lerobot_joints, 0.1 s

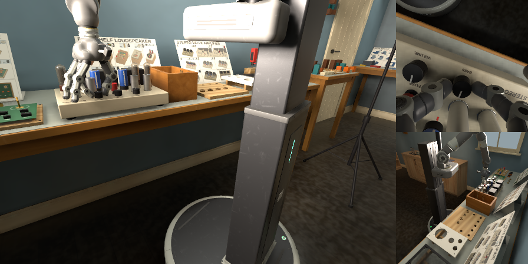R joints -20 44 17 113 -34 30 -43, 459 282 907, -1 1 -100, -4 100 1, 27, tips 0 -26 176, 30 94 176, 0 24 178, -30 94 176. Torso joints 884. Base. Camera -289 625 1086, 57 -71 -41, -77 -64 4
{"j1.pos": -20.1, "j2.pos": 44.5, "j3.pos": 17.4, "j4.pos": 113.0, "j5.pos": -34.4, "j6.pos": 30.4, "j7.pos": -43.2, "grip.pos": 18, "thumb_x.pos": 0.0, "thumb_y.pos": -26.1, "thumb_z.pos": 175.5, "index_x.pos": 30.3, "index_y.pos": 94.3, "index_z.pos": 175.9, "middle_x.pos": 0.0, "middle_y.pos": 24.1, "middle_z.pos": 177.7, "ring_x.pos": -30.3, "ring_y.pos": 94.4, "ring_z.pos": 176.2, "t1.pos": 884.4, "forward.pos": 0.0, "left.pos": 0.0, "turn_left.pos": 0.0}

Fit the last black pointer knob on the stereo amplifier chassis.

{"j1.pos": -19.3, "j2.pos": 42.9, "j3.pos": 18.3, "j4.pos": 113.6, "j5.pos": -34.1, "j6.pos": 31.8, "j7.pos": -44.2, "grip.pos": 33, "thumb_x.pos": 0.0, "thumb_y.pos": -41.1, "thumb_z.pos": 175.5, "index_x.pos": 30.3, "index_y.pos": 113.3, "index_z.pos": 165.9, "middle_x.pos": 0.0, "middle_y.pos": 39.1, "middle_z.pos": 177.7, "ring_x.pos": -30.3, "ring_y.pos": 111.4, "ring_z.pos": 167.2, "t1.pos": 884.4, "forward.pos": 0.2, "left.pos": -0.1, "turn_left.pos": 0.0}
